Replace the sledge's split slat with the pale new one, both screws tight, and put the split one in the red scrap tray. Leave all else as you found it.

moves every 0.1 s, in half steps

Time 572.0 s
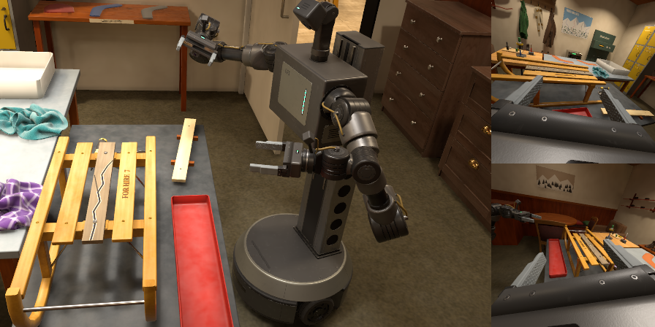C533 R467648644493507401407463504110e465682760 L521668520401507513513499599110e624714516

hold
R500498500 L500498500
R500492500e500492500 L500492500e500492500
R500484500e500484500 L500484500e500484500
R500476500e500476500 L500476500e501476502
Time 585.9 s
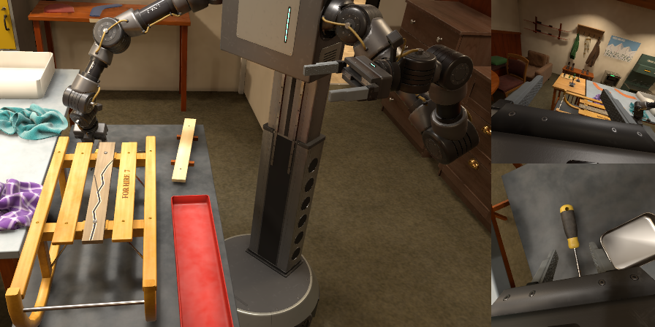C533 R377744636499588547600500504060e402630627 L545588460405507469469499595110e639633501

R498554529
R500544524
R499534518
R499524513
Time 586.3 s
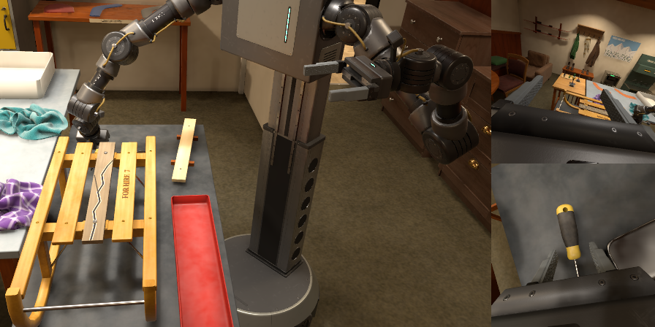C533 R377753640499588547600500503060e408640625 L545588460405507469469499595110e639633501

R500516509
hold
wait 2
R500500500500500500460
R500500500500500500460
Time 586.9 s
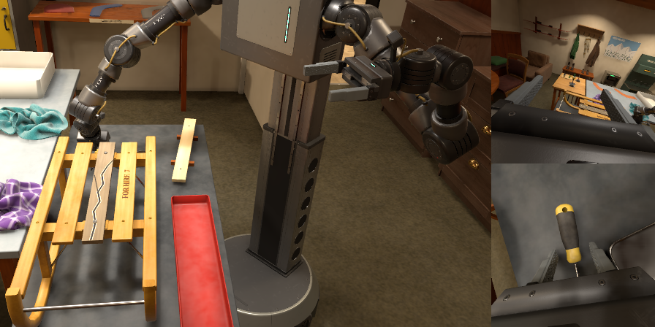C533 R377754641499588547600500504060e410643625 L545588460405507469469499595110e639633501

R500500500500500500460
hold
R500500500500500500460
R500500500500500500468
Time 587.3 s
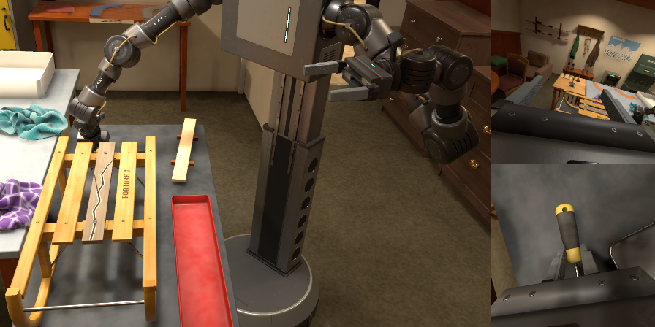C533 R377754641499588547600500504027e410643625 L545588460405507469469499595110e639633501

hold
hold
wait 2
R501490502 L500500500500500500460
R501478502 L500500500500500500460
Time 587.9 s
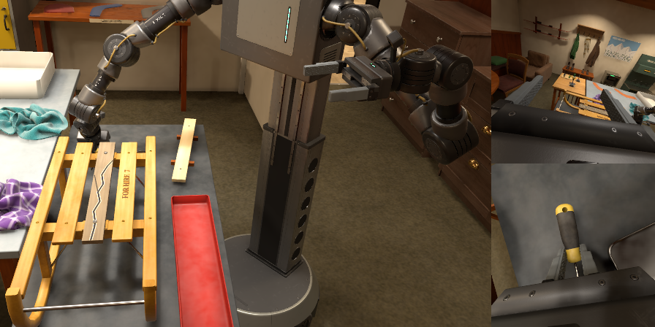C533 R377753641498588547600500504026e409642626 L545588460405507469469499595106e639633501

R498460501500496500500 L500500500500500500460
R499444498500490500500 L501498502500500500461
R500434496502478499500
R501432493502464499500
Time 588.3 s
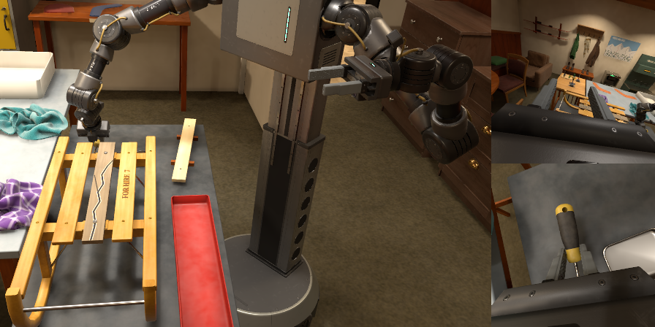C533 R377742640493588547599500515026e400630633 L545587460405507469469499595060e639633501

R500434489502450499500
R500438489502442499500
R500444485502438499500e481456546
R503446481503438501500e486464546 L500500500
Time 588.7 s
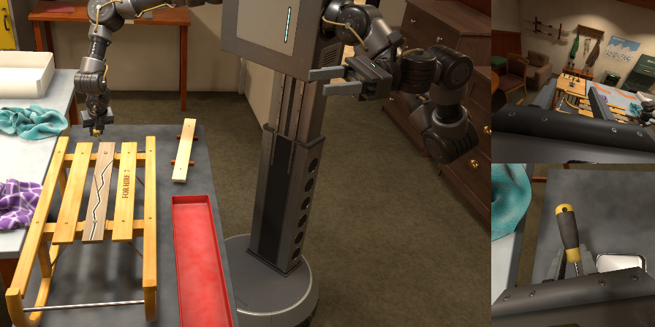C533 R377729638474588541584500554026e394617641 L545588460405507469469499595060e639633501

R505446476501436502500
R508448470501436502500e492470541
R511448466502436504500
R514450463502436505500
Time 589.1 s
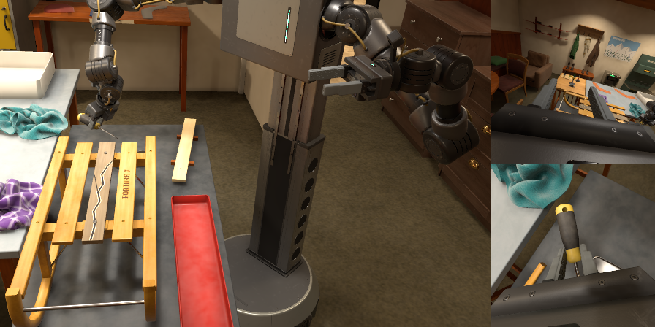C533 R379718631457587525551500586026e392611650 L545588460405507469469499595060e639633501

R516452458502436505500
R519454454502436504500e500480539
R523454448500436504500e502480543
R525456445501436506500e501480541
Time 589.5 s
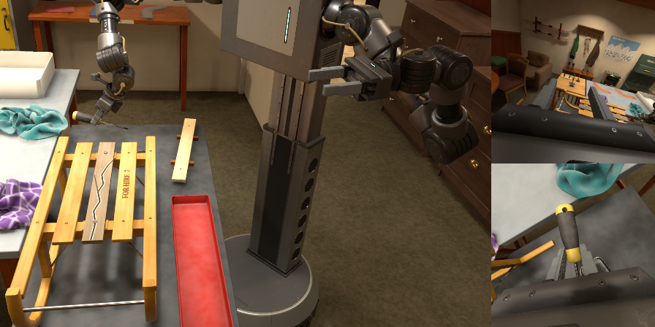C533 R383708621447585503506500600026e391606656 L545588460405507469469499595060e639633501

R529456439499436507500e505480544
R532458435499436507500e511490563 L500502500
R536460433497436508500e514492570 L493508503504500498500
R537460431494436507500 L484514509509502496500
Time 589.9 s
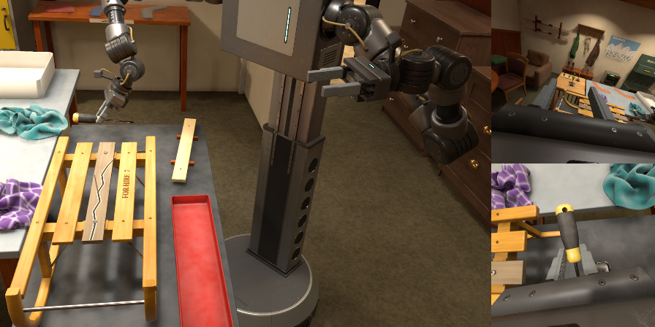C533 R390700608447582478462500592026e393603667 L544589461405508469469498595060e639633501

R541460425494436507500 L467530519516504491500
R544460419493436508500 L451546527525506487500
R547464415490436507500 L434562534534506483500
R546466413490436507500 L424572541539508480500
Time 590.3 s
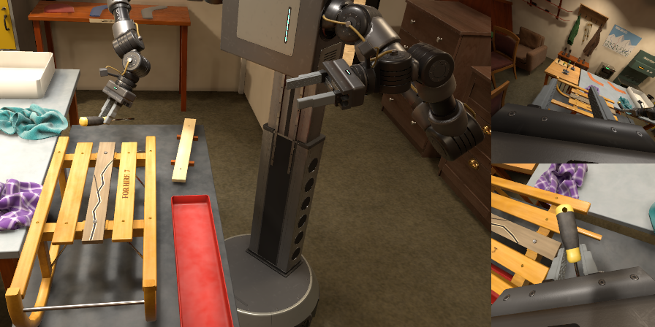C533 R399692592458578453425500567026e395603673 L533599466406523476472482594060e639628497

R552466411489436505500 L420576547543508478500
R557468408489436505500e491496475 L420578547543508478500e447474450
R560470405488436503500e487494462 L422576546543508478500e422496449
R563472401487436501500e487496451 L420576547543510478500e409508453
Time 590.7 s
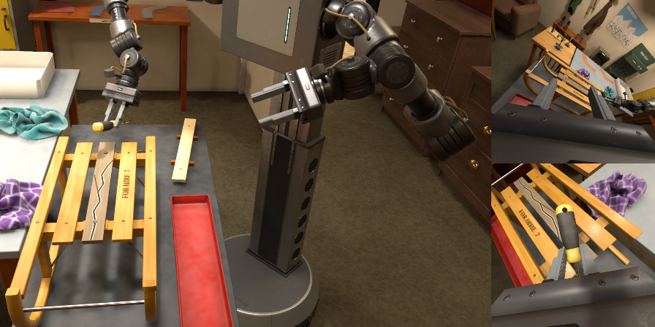C533 R411686573482572433404500527026e393602669 L516615476409542492473458587060e629623487

R567474400487436499500e486498440 L420574547542510477500e410500457
R567476402487438499500e486498430 L421574549542510477500e417494463
R569476401486438498500e488498420 L421574549542508477500e414500469
R570476403486440498500e491498412 L423572548541508479500e413506478
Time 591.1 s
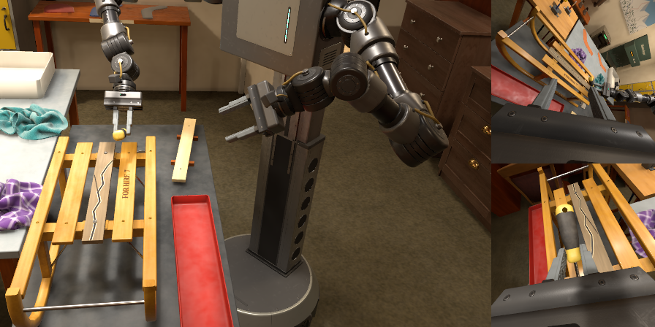C533 R426681553514565425401501483026e390602655 L499630486417555513470438572060e611624479

R571476400487442495500 L424570550541508479500e409510484
R571480400489444494500 L425570547543508478500e406516492
R573480399488444492500 L424570550543510478500e405512494
R572482402488444492500 L423568548541510479500e406514501
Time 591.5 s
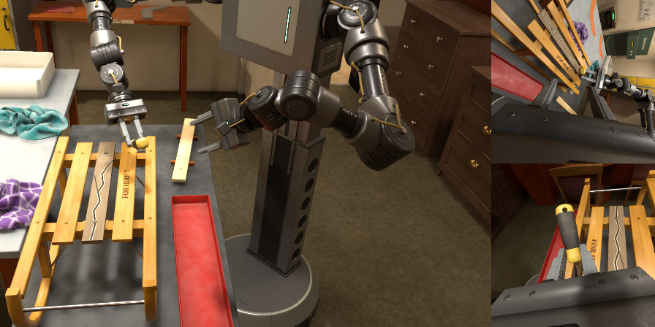C533 R441677533546557432416502445026e391602633 L483645496428559536464423553060e591626477

R563484412488450492500 L429562543537508481500
R554484425490458493500 L439554541534506483500
R539488450494470496500 L459536530523504487500
R527490468495480498500 L474522520514502492500e465500505
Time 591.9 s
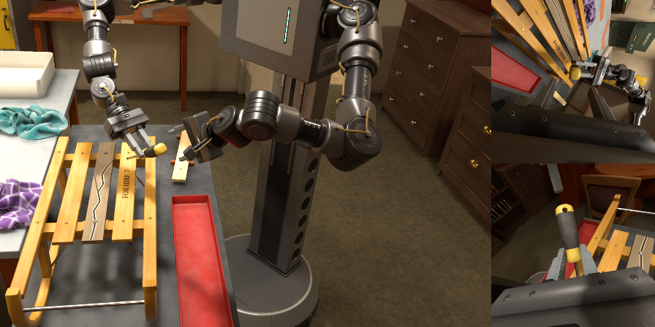C533 R451674519565552444435501424026e396603613 L471655502436557551457418538060e575630478

R514496487 L489510509e487494499
L497502503502500499500
hold
hold
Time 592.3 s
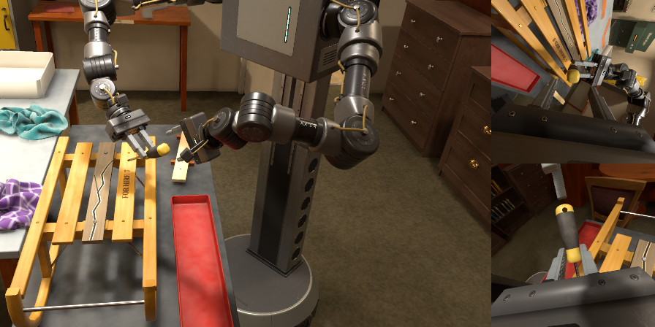C533 R452674518566551445436500423026e397603610 L471656503436557552456418536060e573629478

B500500499
B500500494
R500498500 B500500485
B500500474
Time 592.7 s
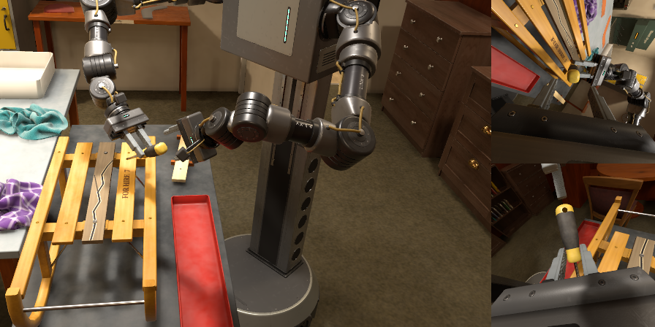C533 R450674520565551443434500425026e397603613 L468656505438557554457418537060e571629478

L497500503 B500500462
R495500504 L495500504 B500500452
B500500443
B500500436
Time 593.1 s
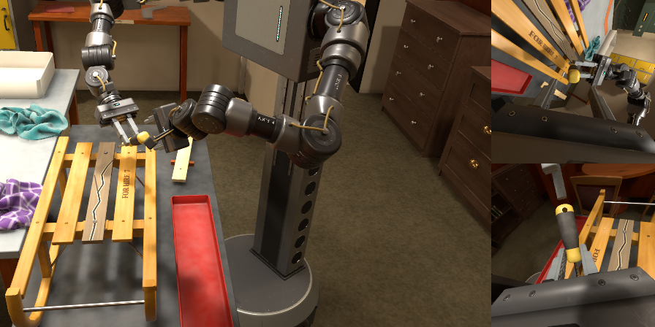C533 R436674535556551435424500435026e397603632 L452656518446557562463418543060e552629476

L501500502 B500500429
R501498502 B500500424
L500500504 B500500421
B500500417
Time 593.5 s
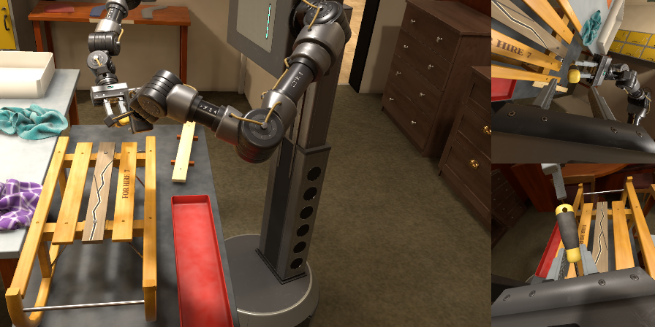C533 R420674562540551424411500454026e404603664 L432656541462557573474418550060e521629478

B500500418
B500500419
L502498499 B500500421
B500500426
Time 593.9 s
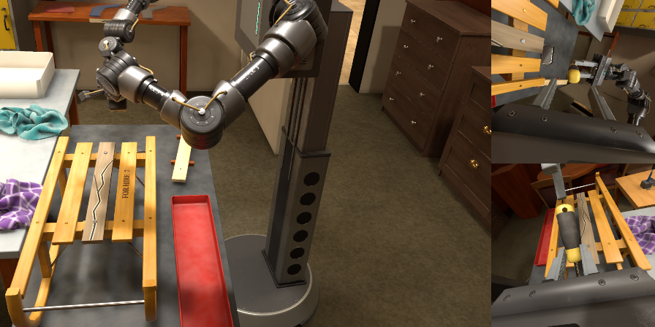C533 R411674592521551416403500476026e419603696 L417656570480557580486418555060e489629487

B500500431
B500500437
B500500447
L501500497 B500500456
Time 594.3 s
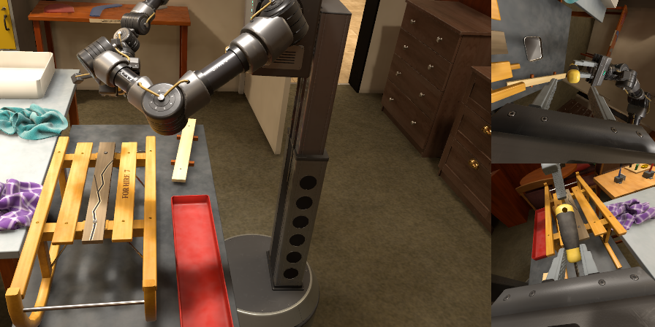C533 R409674616506551414400500493026e436603718 L411656593494557582496418557060e466629500

B500500466
R500500496 L502500495 B500500476
R500500496 B500500488
R500500496 L500498496
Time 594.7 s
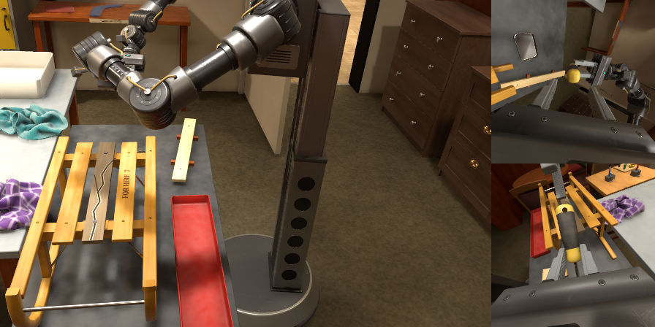C533 R409674624501551414400500499026e444603725 L410656600499557582499418557060e457629506

hold
R501498497
hold
hold
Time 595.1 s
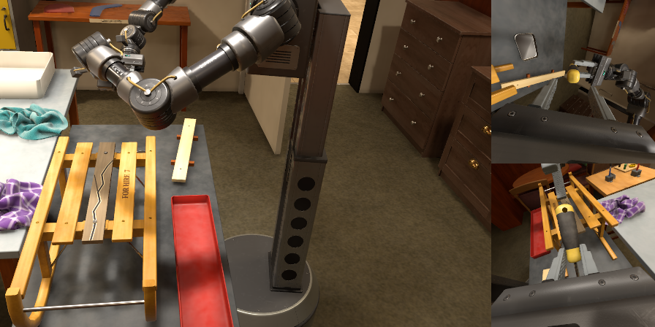C533 R409674623501551414400500499026e444603725 L410656600499557582499418557060e458629506

hold
hold
hold
L500504504
L499508513
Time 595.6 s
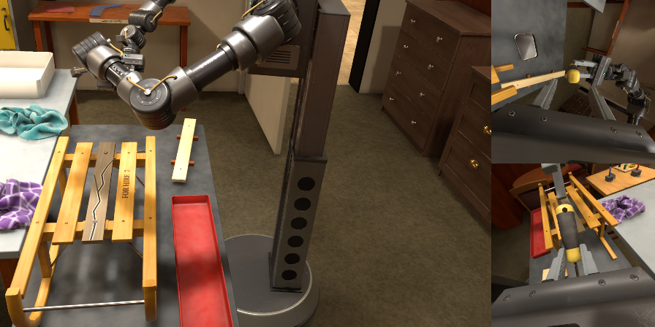C533 R409674623501551414400500499026e444603725 L410656600498557582499418557060e458629506

L498516525
L499522536499502498500
L498530545
L498532549
